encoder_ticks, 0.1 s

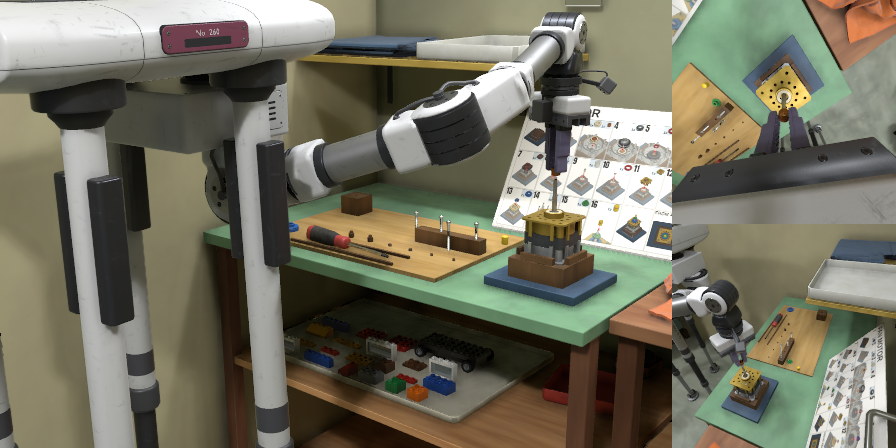R joints 82 107 -75 84 -74 107 -145, 665 -329 1000, -1 0 -100, -47 -88 0, 15. Torso joints 518. Base. Camera -696 -983 1309, 73 62 -27, 64 -77 -2
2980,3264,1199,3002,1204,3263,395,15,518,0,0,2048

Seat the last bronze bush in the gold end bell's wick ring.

2983,3259,1195,3008,1201,3257,403,0,518,0,0,2048
